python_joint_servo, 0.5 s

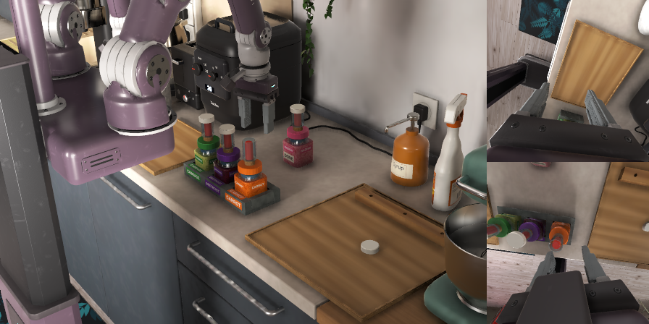R joints -18 35 16 108 3 19 -5, 415 -69 223, 2 3 -100, 33 -94 -2, 53. L joints 36 29 34 104 0 13 -117, 322 381 179, -1 -1 -100, 99 16 -1, 69. Torso joints 961. Base. Camera -495 -1311 914, 51 73 -46, 81 -59 -5
right.servo_j([-0.311, 0.611, 0.283, 1.882, 0.060, 0.336, -0.080])
right.gripper.move(0.053)
left.servo_j([0.629, 0.514, 0.600, 1.818, -0.002, 0.221, -2.036])
left.gripper.move(0.069)
torso.move(0.961)
base.move(0.000, 0.000, 0.000)

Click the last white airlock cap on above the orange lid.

right.servo_j([-0.022, 0.735, 0.325, 1.798, 0.059, 0.266, -0.107])
right.gripper.move(0.056)
left.servo_j([0.630, 0.513, 0.601, 1.819, -0.002, 0.220, -2.037])
